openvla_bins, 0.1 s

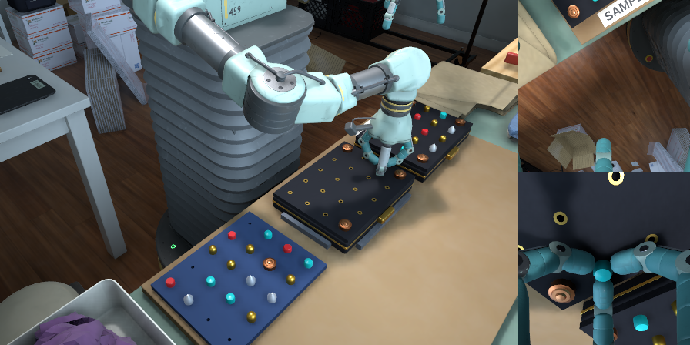R 275 -13 944, 0 76 65, 31 -61 73, 17, tips 0 -17 132, 14 7 132, -15 8 132. L 352 -380 1007, -1 76 64, -70 46 -55, 142, tips 0 82 147, 71 -41 147, -71 -41 147. Base. Camera 661, 1 -76 -64

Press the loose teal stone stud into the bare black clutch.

128 127 127 128 128 128 19 128 130 128 126 127 128 129 128 128 128 128 128 128 128 128 255 128 128 128 128 128 128 128 128 128 128 128 128
